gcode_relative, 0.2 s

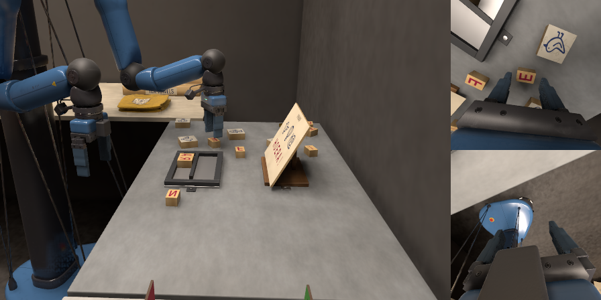R 255 -240 62, 0 0 -100, 0 -100 0, 94. L 473 117 53, 0 0 -100, -63 78 0, 58. Base. Camera 770 -1039 439, -20 91 -35, 98 22 1

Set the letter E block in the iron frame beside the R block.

T2 G91 G1 X0.1 Y0.1 Z-8.5 A0.2 B-0.1 C0.0 S57.8
